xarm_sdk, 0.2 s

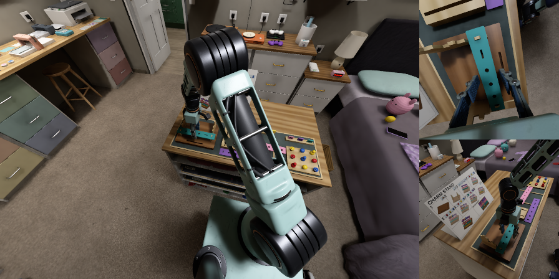R 453 346 79, 0 0 -100, -100 0 0, 56. Base. Camera -11 152 730, 54 13 -83, 23 -97 0
arm.set_servo_cartesian([453.2, 345.6, 79.4, -179.9, 0.1, -90.0])
arm.set_gripper_position(344)
base.move(0.0, 0.0, 0.0)

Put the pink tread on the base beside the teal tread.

arm.set_servo_cartesian([453.7, 342.2, 97.3, -180.0, 0.1, -89.9])
base.move(-0.1, -0.3, 0.0)
